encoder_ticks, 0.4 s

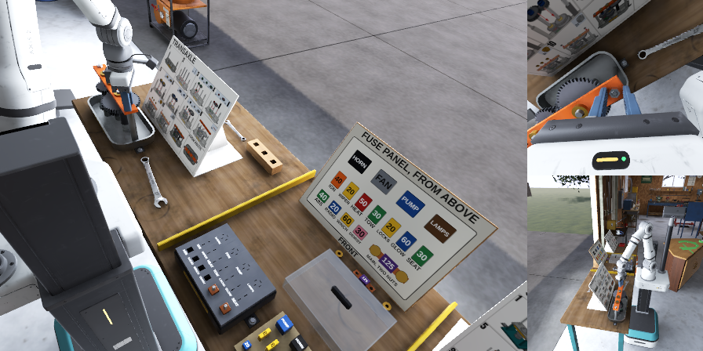R joints 46 11 135 1 34 -110, 306 -251 166, 0 1 -100, -90 45 0, 26. Torso joints 578. Base. Camera -583 -52 774, 52 -47 -71, -56 -82 13
2569,2170,3583,2057,2440,796,26,578,0,0,2048

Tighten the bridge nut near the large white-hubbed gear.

2568,2171,3583,2053,2441,533,26,578,0,0,2048
